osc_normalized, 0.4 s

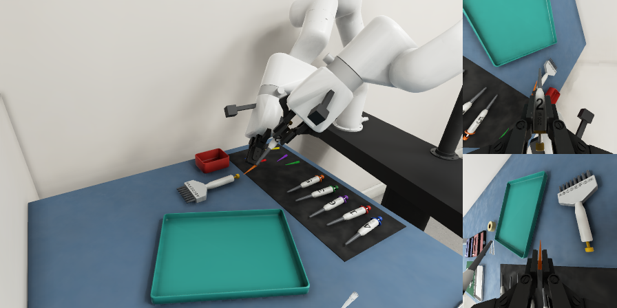R 678 25 99, 50 52 -69, 2 -81 -59, 6. L 642 98 188, 60 -22 -77, 63 -47 62, 15. Camera 970 611 464, -32 -81 -49, -93 36 1

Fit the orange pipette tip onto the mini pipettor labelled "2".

[0.261, 0.178, 0.074, 0.322, 0.282, -0.144, 1.00, 0.000, 0.000, 0.000, 0.000, 0.000, 0.000, 1.00]
